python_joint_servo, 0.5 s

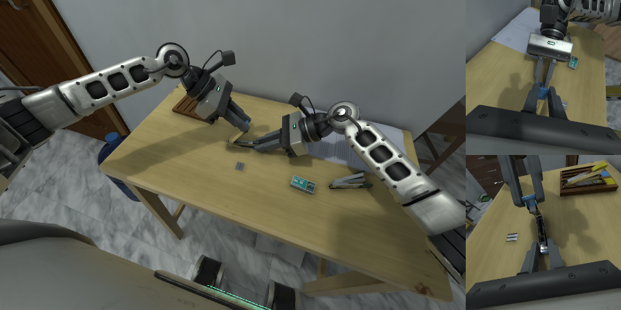R joints 46 17 -52 76 -89 68 -63, 467 54 15, -11 81 -58, 99 14 0, 18. L joints 55 50 -58 103 -80 61 -44, 460 102 89, 10 -73 -68, -99 -14 0, 19. Torso joints 304. Base. Head 18 52. Camera 111 22 419, 58 18 -79, 30 -95 0
right.servo_j([0.805, 0.299, -0.904, 1.333, -1.545, 1.181, -1.103])
right.gripper.move(0.018)
left.servo_j([0.957, 0.880, -1.015, 1.790, -1.390, 1.061, -0.766])
left.gripper.move(0.019)
torso.move(0.304)
base.move(0.000, 0.000, 0.000)
head.move(0.306, 0.913)

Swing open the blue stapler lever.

right.servo_j([0.805, 0.299, -0.903, 1.333, -1.544, 1.182, -1.104])
right.gripper.move(0.013)
left.servo_j([0.829, 1.071, -0.899, 1.751, -1.159, 1.094, -1.044])
left.gripper.move(0.018)
